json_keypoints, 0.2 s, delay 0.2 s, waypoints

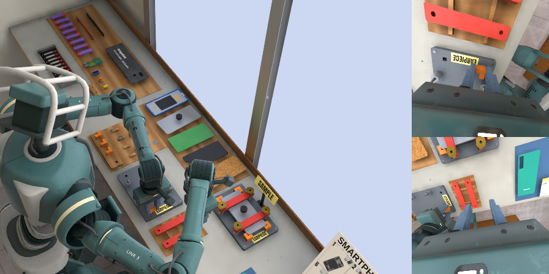R 353 -311 181, 1 -1 -100, -2 -100 1, 40. L 290 -134 22, 0 0 -100, -100 0 0, 23. Base. Camera -154 -991 1545, 39 51 -77, 84 -55 5
{"right": {"points": [352.3, -310.4, 300.9, 353.4, -281.2, 180.6, 352.5, -341.5, 181.1]}, "left": {"points": [290.4, -133.6, 142.3, 268.8, -133.7, 22.3, 312.1, -133.8, 22.4]}, "base": [0.0, 0.0, 0.000]}

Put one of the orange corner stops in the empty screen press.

{"right": {"points": [352.3, -310.3, 300.9, 353.4, -281.1, 180.6, 352.5, -341.4, 181.1]}, "left": {"points": [290.4, -134.8, 137.6, 270.4, -133.6, 17.6, 310.7, -134.0, 17.6]}, "base": [0.0, 0.1, 0.000]}
